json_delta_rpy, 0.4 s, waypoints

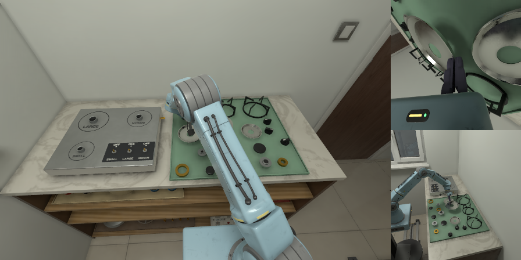R 622 112 931, 6 -63 -78, -8 77 -63, 1. Base. Camera 20 180 1542, 68 -4 -73, -5 -100 0

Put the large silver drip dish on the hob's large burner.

{"arm": {"position": {"x": -5.6, "y": 76.9, "z": 47.0}, "rotation": {"roll": 0.0, "pitch": 0.2, "yaw": 28.4}, "grip": 0.00}}
